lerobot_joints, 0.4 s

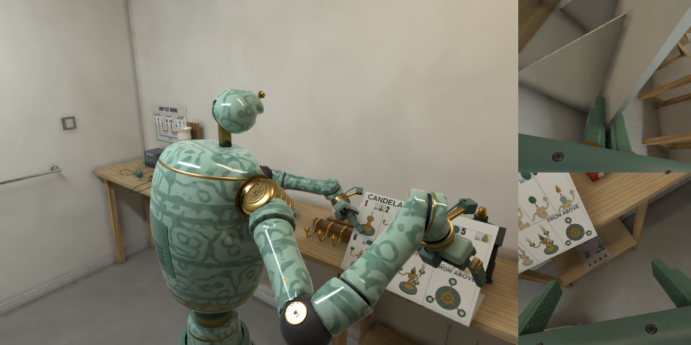R joints -41 59 83 120 119 -103 31, 337 -555 306, 64 1 -77, 1 -100 -1, 110. L joints 74 9 -78 60 136 -57 -19, 549 -122 141, -7 -87 -48, -83 -22 51, 3. Torso joints 318. Base. Camera -335 -882 726, 49 82 -31, 86 -51 -1
{"right_j1.pos": -41.0, "right_j2.pos": 58.5, "right_j3.pos": 82.7, "right_j4.pos": 120.3, "right_j5.pos": 119.0, "right_j6.pos": -103.1, "right_j7.pos": 31.2, "right_grip.pos": 100, "left_j1.pos": 74.0, "left_j2.pos": 8.8, "left_j3.pos": -77.7, "left_j4.pos": 60.0, "left_j5.pos": 135.8, "left_j6.pos": -56.7, "left_j7.pos": -18.5, "left_grip.pos": 2, "t1.pos": 318.3, "forward.pos": 0.0, "left.pos": 0.0, "turn_left.pos": 0.0}

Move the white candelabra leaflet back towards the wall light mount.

{"right_j1.pos": -41.0, "right_j2.pos": 58.5, "right_j3.pos": 82.8, "right_j4.pos": 120.3, "right_j5.pos": 119.0, "right_j6.pos": -103.1, "right_j7.pos": 31.2, "right_grip.pos": 100, "left_j1.pos": 75.0, "left_j2.pos": 9.4, "left_j3.pos": -77.9, "left_j4.pos": 61.7, "left_j5.pos": 135.5, "left_j6.pos": -56.4, "left_j7.pos": -16.6, "left_grip.pos": 0, "t1.pos": 318.3, "forward.pos": 0.0, "left.pos": 0.0, "turn_left.pos": 0.0}
